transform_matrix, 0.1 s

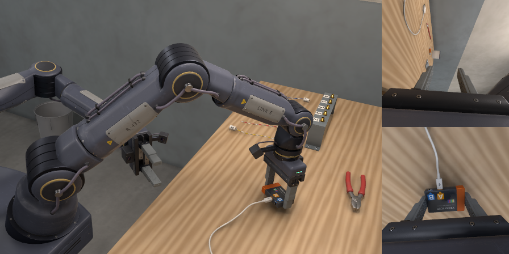R 405 -617 34, -1 0 -100, 65 76 0, 74. L 219 -358 128, -59 -80 -1, -1 0 100, 51. Camera -456 -742 689, 80 35 -49, 43 -90 5
right matrix: -0.759 0.651 -0.007 0.405 0.651 0.760 0.002 -0.617 0.006 -0.003 -1.000 0.034; gripper: 0.074
left matrix: 0.805 -0.013 -0.594 0.219 -0.594 0.003 -0.805 -0.358 0.012 1.000 -0.005 0.128; gripper: 0.051

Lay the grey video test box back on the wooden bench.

right matrix: -0.760 0.649 -0.007 0.405 0.649 0.760 0.003 -0.616 0.007 -0.003 -1.000 0.027; gripper: 0.061
left matrix: 0.805 -0.012 -0.594 0.219 -0.594 0.003 -0.805 -0.358 0.012 1.000 -0.005 0.127
